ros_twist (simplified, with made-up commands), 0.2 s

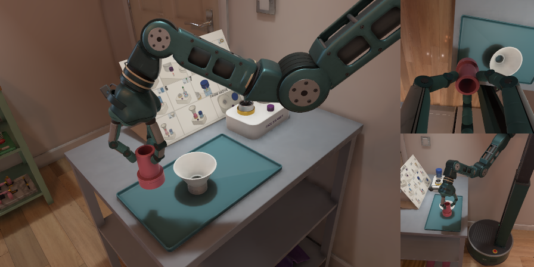R 328 497 207, 0 0 -100, -10 -99 0, 38, tips 0 -27 152, 24 14 152, -23 14 152. Base. Camera -226 585 601, 78 -30 -55, -41 -91 -9

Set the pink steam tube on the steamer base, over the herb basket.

twist: {linear: {x: 0.001, y: 0.001, z: 0.087}, angular: {x: 0.00, y: 0.00, z: 0.00}}
gripper: {position: 0.023}
thumb: {thumb_x: 0.000, thumb_y: 0.000, thumb_z: 0.000}
index: {index_x: 0.000, index_y: 0.000, index_z: 0.000}
middle: {middle_x: 0.000, middle_y: 0.000, middle_z: 0.000}
cmd_vel: {linear: {x: 0.000, y: 0.000}, angular: {z: 0.00}}
